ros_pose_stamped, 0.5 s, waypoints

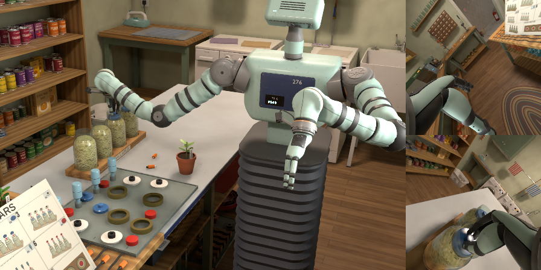R -33 -763 178, -1 0 -100, -99 -13 1, 13, tips 12 26 105, 18 52 105, 3 52 105. L 555 109 322, 0 0 -100, -100 0 0, 81, tips 13 10 103, 18 -89 104, 3 -90 105. Base. Camera 1678 261 901, -87 -31 -39, -34 94 2
right_pose: {position: {x: -0.0330, y: -0.7627, z: 0.1783}, orientation: {x: 0.750, y: -0.661, z: -0.002, w: 0.003}}
right_gripper: {position: 0.0134}
right_thumb: {thumb_x: 0.0123, thumb_y: 0.0260, thumb_z: 0.1047}
right_index: {index_x: 0.0178, index_y: 0.0522, index_z: 0.1054}
right_middle: {middle_x: 0.0030, middle_y: 0.0518, middle_z: 0.1045}
left_pose: {position: {x: 0.5546, y: 0.1089, z: 0.3224}, orientation: {x: -0.707, y: 0.707, z: 0.001, w: 0.000}}
left_gripper: {position: 0.0806}
left_thumb: {thumb_x: 0.0127, thumb_y: 0.0103, thumb_z: 0.1033}
left_index: {index_x: 0.0178, index_y: -0.0890, index_z: 0.1043}
left_middle: {middle_x: 0.0035, middle_y: -0.0895, middle_z: 0.1053}
base: {forward: 0.0000, left: 0.0000, turn_left: 0.000}

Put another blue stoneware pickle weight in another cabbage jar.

right_pose: {position: {x: -0.0296, y: -0.7618, z: 0.1882}, orientation: {x: 0.750, y: -0.661, z: -0.002, w: 0.003}}
right_gripper: {position: 0.0182}
right_thumb: {thumb_x: 0.0123, thumb_y: 0.0245, thumb_z: 0.1047}
right_index: {index_x: 0.0177, index_y: 0.0542, index_z: 0.1054}
right_middle: {middle_x: 0.0030, middle_y: 0.0554, middle_z: 0.1043}
left_pose: {position: {x: 0.5547, y: 0.1088, z: 0.3224}, orientation: {x: -0.707, y: 0.707, z: 0.000, w: 0.000}}
base: {forward: 0.0004, left: 0.0001, turn_left: 0.000}
